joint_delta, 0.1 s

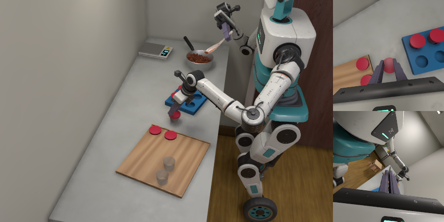R joints 14 27 15 131 -61 96 101, 287 -109 290, -10 98 -19, 69 21 69, 3. L joints 50 55 -51 107 -115 75 12, 530 239 63, 37 -22 -90, -52 -85 0, 33. Torso joints 359. Base. Camera 431 1506 1091, 8 -77 -63, -99 -11 1

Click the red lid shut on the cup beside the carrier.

R501501500500501500501497 L506500501502504510502500 B500500500
